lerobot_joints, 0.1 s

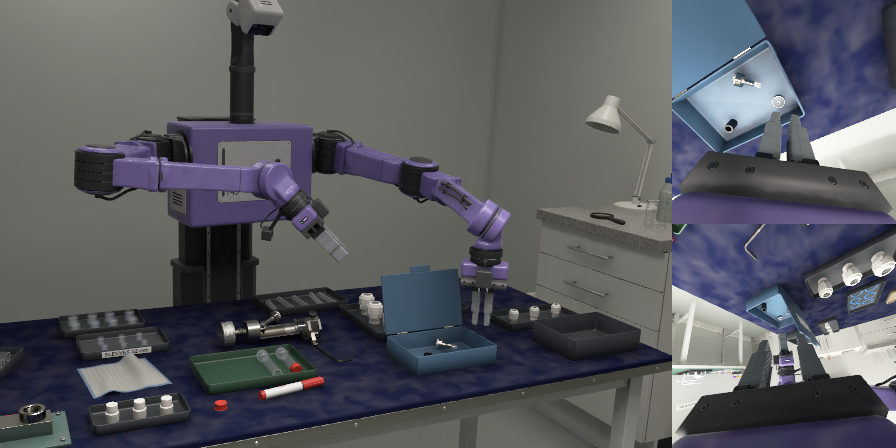R joints 92 43 85 119 -93 -51 37, 486 23 226, 35 61 -71, -87 50 0, 37. L joints 83 26 89 44 -61 -99 2, 665 272 97, 0 0 -100, 72 69 0, 14. Torso joints 733. Base. Camera 1720 -790 581, -82 53 -20, 54 84 4
{"right_j1.pos": 92.3, "right_j2.pos": 42.8, "right_j3.pos": 85.2, "right_j4.pos": 118.8, "right_j5.pos": -93.0, "right_j6.pos": -50.8, "right_j7.pos": 36.5, "right_grip.pos": 39, "left_j1.pos": 82.6, "left_j2.pos": 25.7, "left_j3.pos": 88.7, "left_j4.pos": 43.6, "left_j5.pos": -61.3, "left_j6.pos": -98.8, "left_j7.pos": 2.1, "left_grip.pos": 14, "t1.pos": 733.2, "forward.pos": 0.0, "left.pos": 0.0, "turn_left.pos": 0.0}

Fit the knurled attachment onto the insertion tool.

{"right_j1.pos": 92.3, "right_j2.pos": 42.8, "right_j3.pos": 85.2, "right_j4.pos": 118.9, "right_j5.pos": -93.1, "right_j6.pos": -50.7, "right_j7.pos": 36.7, "right_grip.pos": 39, "left_j1.pos": 81.2, "left_j2.pos": 24.9, "left_j3.pos": 87.7, "left_j4.pos": 42.0, "left_j5.pos": -62.1, "left_j6.pos": -96.0, "left_j7.pos": 1.6, "left_grip.pos": 14, "t1.pos": 733.3, "forward.pos": 0.0, "left.pos": 0.0, "turn_left.pos": 0.0}
